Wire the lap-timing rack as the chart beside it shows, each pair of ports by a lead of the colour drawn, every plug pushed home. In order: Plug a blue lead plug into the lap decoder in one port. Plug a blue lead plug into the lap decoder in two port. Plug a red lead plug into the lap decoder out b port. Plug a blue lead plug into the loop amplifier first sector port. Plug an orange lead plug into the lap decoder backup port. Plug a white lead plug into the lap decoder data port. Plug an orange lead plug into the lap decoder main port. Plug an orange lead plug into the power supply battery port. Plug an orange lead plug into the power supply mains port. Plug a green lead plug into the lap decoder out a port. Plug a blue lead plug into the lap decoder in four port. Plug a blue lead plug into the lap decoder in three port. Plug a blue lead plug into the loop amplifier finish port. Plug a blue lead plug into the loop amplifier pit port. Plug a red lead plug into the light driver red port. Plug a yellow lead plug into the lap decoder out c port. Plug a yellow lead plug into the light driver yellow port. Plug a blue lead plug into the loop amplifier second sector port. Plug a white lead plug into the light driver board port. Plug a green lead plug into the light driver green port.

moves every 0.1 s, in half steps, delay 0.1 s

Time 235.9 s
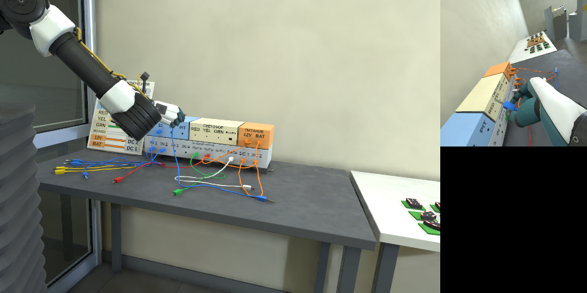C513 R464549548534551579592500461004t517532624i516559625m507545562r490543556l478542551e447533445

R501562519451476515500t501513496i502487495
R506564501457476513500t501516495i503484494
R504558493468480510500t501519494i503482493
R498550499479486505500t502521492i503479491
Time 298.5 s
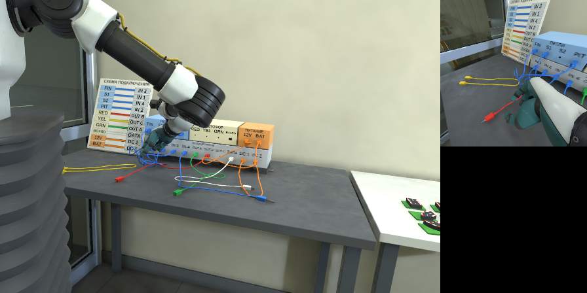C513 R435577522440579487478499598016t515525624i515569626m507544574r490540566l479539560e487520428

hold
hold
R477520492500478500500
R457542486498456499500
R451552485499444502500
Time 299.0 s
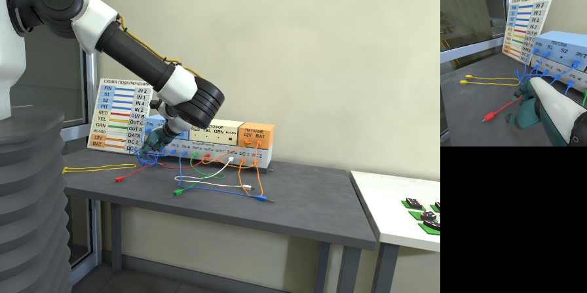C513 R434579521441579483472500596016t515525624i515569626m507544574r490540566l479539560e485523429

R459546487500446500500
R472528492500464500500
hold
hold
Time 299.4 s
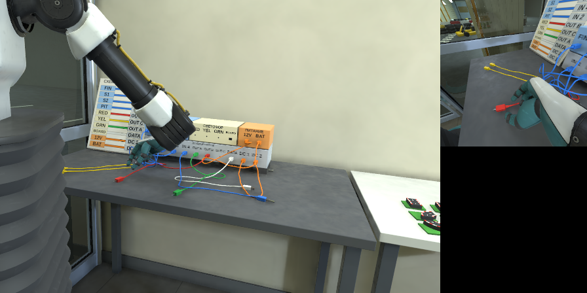C513 R426588518450579464441500581016t515525624i515569626m507544574r490540566l479539560e469537438

hold
hold
hold
R487504500500482500500
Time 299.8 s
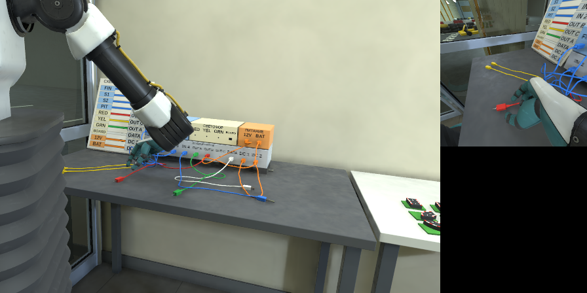C513 R426588518450579464441500581016t515525624i515569626m507544574r490540566l479539560e469537438

R476512498500464500500
R468516501500454500500
R469516499501454498500
R469514499501454498500
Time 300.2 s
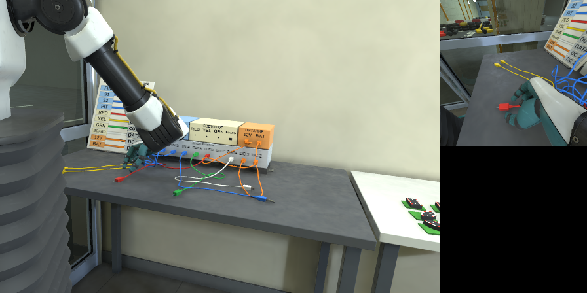C513 R423591517459579454425500567016t515525624i515569626m507544574r490540566l479539560e459541447

R471514496498458499500
R477518492498472499500
R486524488
R495526488
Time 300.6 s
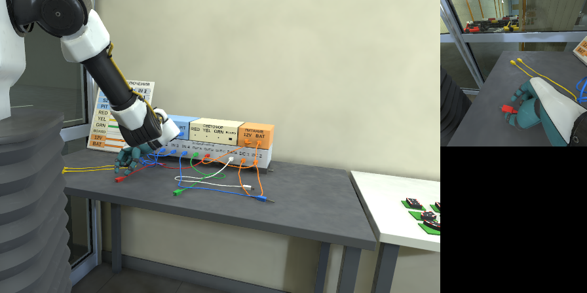C513 R418595517473578444410500543016t515525624i515569626m507544574r490540566l479539560e446541458

R498520492
R499510497
hold
hold
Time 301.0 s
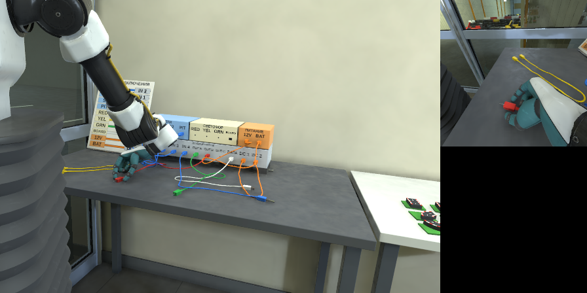C513 R417600515474579444410500543016t516525624i515569626m507544574r490540566l479539560e444542458

hold
Rt499505500i500495500
hold
Rt499505500i500494500
Rt499505500i500494500
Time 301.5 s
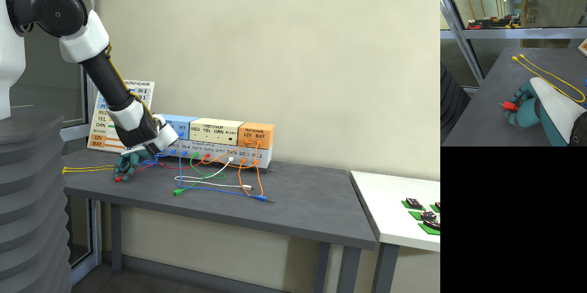C513 R417600516474579444410500543011t516528625i516565626m507544574r490540566l479539560e444542458

Ri500494500
Rt499505500i500494500
Rt499501499i500497499
Rt500507497i501492497r500500499l500501499
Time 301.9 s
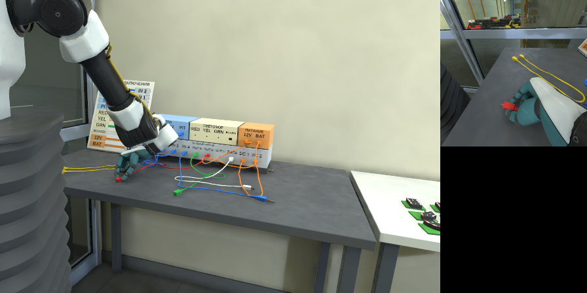C513 R417600516474579444410500543005t516532625i516560626m507544574r490540566l479539560e444542458

Rt500513496i502487495m500500497r500500497l500500497
Rt501517495i503484494l501500497
Rm500500497r500500497l501500497
Rm500500497r500500497l501501497
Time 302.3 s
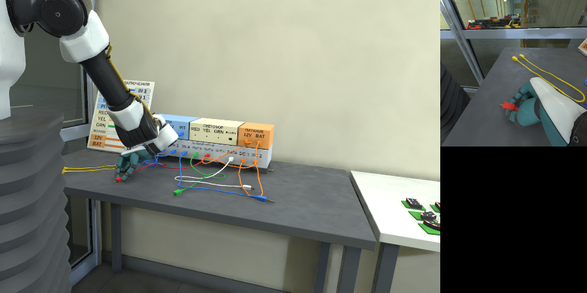C513 R417600516474579444410500543004t516532624i516558625m507544572r490540564l479539558e444542458

Rm500500497
Rm500500497r500500497l500500498
Rt500513496i501487495m500500497l500500498
R496482498t501521492i503480491m500500497r500501497
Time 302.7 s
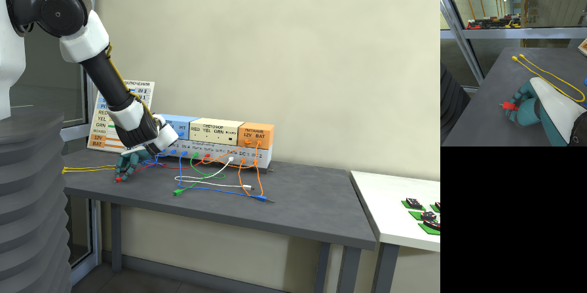C513 R417600516474579444410501543003t516533624i516558625m507544568r490540560l479540554e444542458

R498454499t502527489i505474488m500500497l500501498
R502432501t502520493i504481492m500500497r500501498
R506428501t501512496i502488496r500501498
R506432506502512501500t501515495i501485494m500501498l500501499
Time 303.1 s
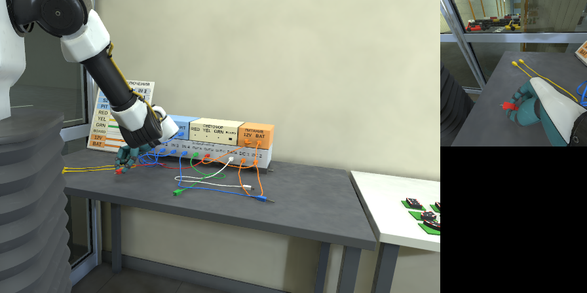C513 R417591516474579444410501543003t516533624i518558625m507544564r490541557l478541552e447542456

R506430510503532499500t502513496i500487495r500501499
R505424512504548497500t502514495i502486495r500502499
R502420510505556496500t502517495i503483494
R498416512505558496500t502520493i503481492
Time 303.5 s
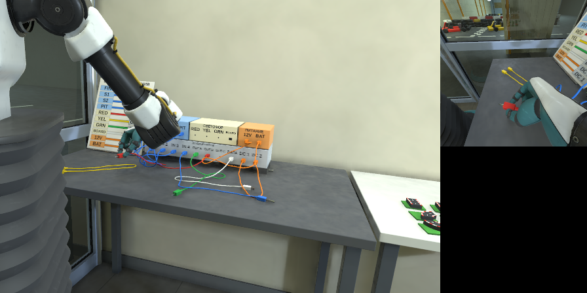C513 R419576519463581454423501564004t516533624i516559625m507545562r490543556l478542551e460539449

R497418514505558496500t503522492i504478491
R499422518505560496500t503525490i505475489
R503426520505560496500t503527488i505473487
R508432523503558495500
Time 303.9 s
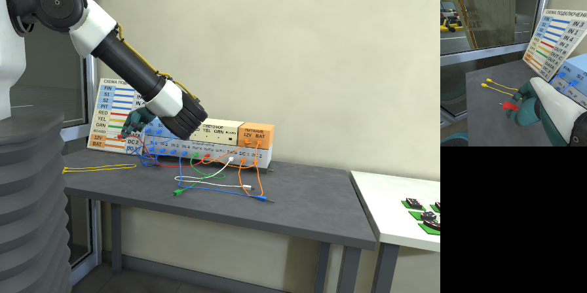C513 R418560523451584476456501590003t516534624i516558625m507545562r490543556l478542551e477530438

R515438524502558496500
R523452528501558498500t504526489
R537466533501558498500
R548482537499558497500
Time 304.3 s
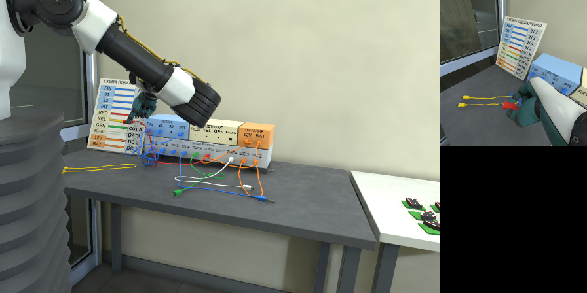C513 R422549528448585496491500600003t516534624i517559626m507545562r490543556l478542551e485521434

R558494540498558499500
R563502543500560500500
R566506542500560500500
R566508538500560500500
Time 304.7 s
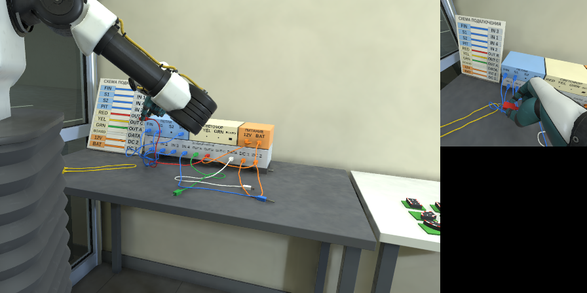C513 R436547539452586520538500593003t516534624i517558626m507545562r490543556l478542551e482525433

R567512536500560500500
R566514533500558500500
R565514530502558501500
R561512526502560501500
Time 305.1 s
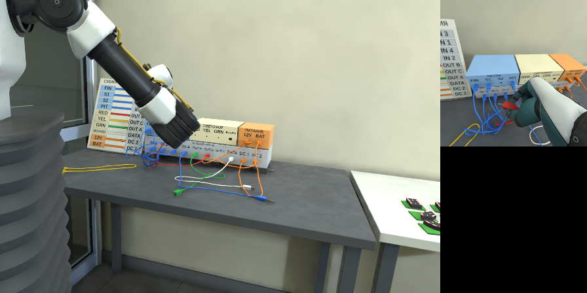C513 R449549546462585536568500573003t516534624i517558626m507545562r490543556l478542551e473535436

R557512521502560501500
R552512517502560501500
R546510511502560501500
R542508507502560501500
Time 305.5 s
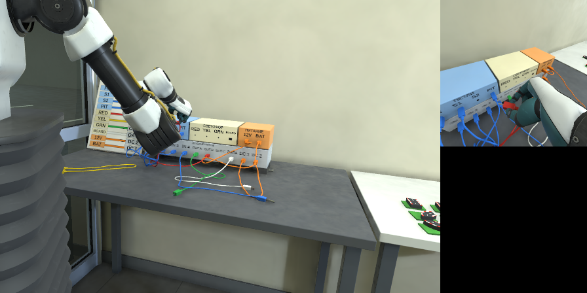C513 R464552551482583552594500533003t516534624i517558626m507545562r490543556l478542551e461542442

R538506502502560501500
R530508500503560499500
R521514502501558498500
R512524511501548498500
